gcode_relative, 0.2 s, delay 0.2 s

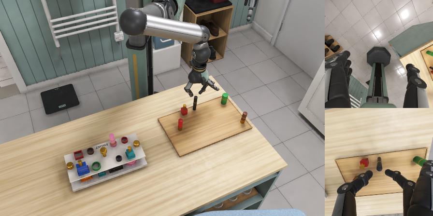R 301 -448 128, 0 0 -100, 81 58 0, 28, tips 0 -24 144, 23 100 131, 0 22 146, -23 101 131. L 484 29 315, 0 0 -100, 0 -100 0, 126, tips 0 76 145, 23 -74 147, 0 -74 147, -23 -74 147. Base. Camera 378 -1441 1122, -16 65 -75, 97 24 0

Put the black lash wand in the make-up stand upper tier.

T1 G91 G1 X1.8 Y0.4 Z-17.9 A-0.1 B0.5 C0.0 S23.6
T1 M100 (thumb) 0.0 2.4 0.1
T1 M100 (index) 0.0 -2.2 2.2
T1 M100 (middle) 0.0 -5.8 -1.1
T1 M100 (ring) 0.0 -1.3 1.3
